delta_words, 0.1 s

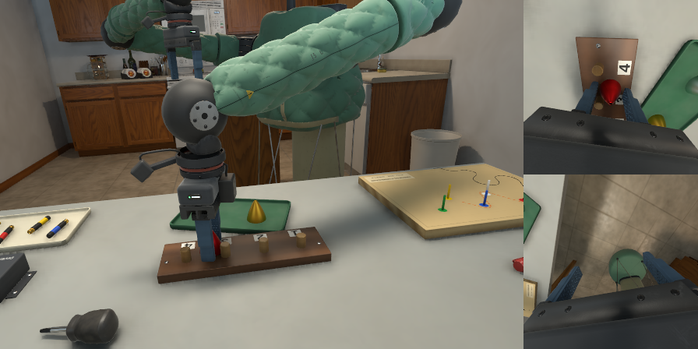R -212 40 935, 0 100 0, -71 0 70, 110. L -93 275 441, 0 100 1, 5 -1 100, 45. Camera 1102, -2 35 94, 100 5 0

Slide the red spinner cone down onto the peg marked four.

R right 0 tipaway 0 L down 2 open 1
